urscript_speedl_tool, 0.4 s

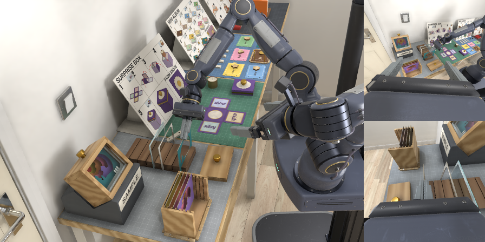R -73 943 1128, -26 60 -76, -95 0 32, 1. L 119 605 774, -57 46 68, 75 -4 66, 110. Base. Camera 1072, -5 61 79, 100 9 0

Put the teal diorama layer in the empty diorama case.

speedl(in_tool([0.156, -0.001, -0.115, 0.00, 0.00, 0.00]), a=5) # right
rq_move(254) # right
speedl(in_tool([0.000, 0.000, 0.000, 0.00, 0.00, 0.00]), a=5) # left
rq_move(0) # left
set_base([0.000, 0.000, 0.000])
